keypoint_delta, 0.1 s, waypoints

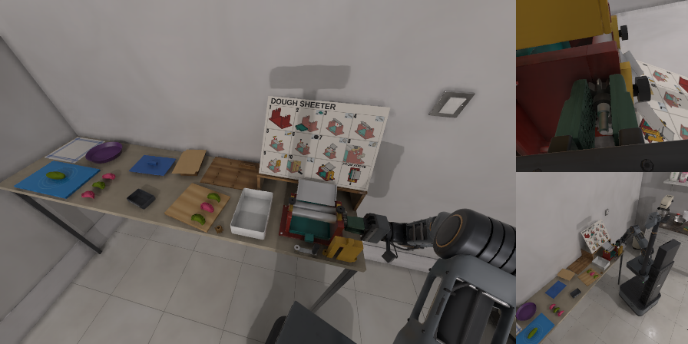R 312 574 340, -97 0 22, 0 -100 -1, 17. Base. Head 33 44. Camera 669, 0 69 72, 100 0 0

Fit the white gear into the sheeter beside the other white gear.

R493500500500484502500517503 B500500499 E497500
